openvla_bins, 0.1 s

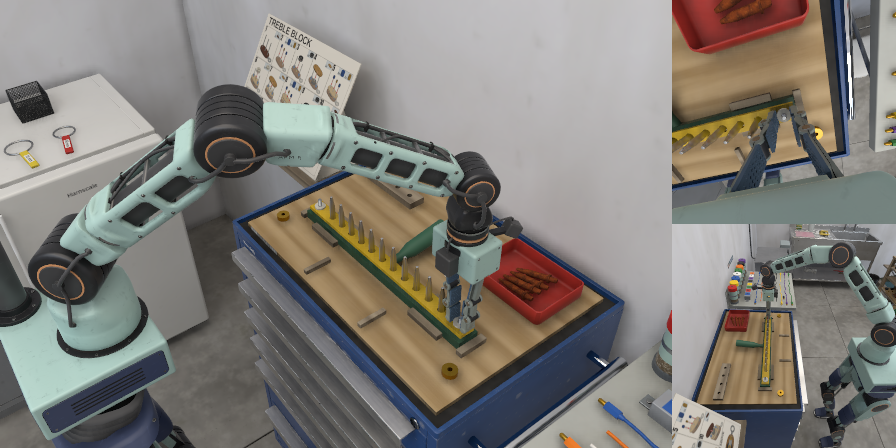R 213 156 1121, 6 78 63, 58 49 -66, 22. Base. Camera 905, -6 -78 -63

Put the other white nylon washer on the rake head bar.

128 128 128 128 128 128 69 128 128 128
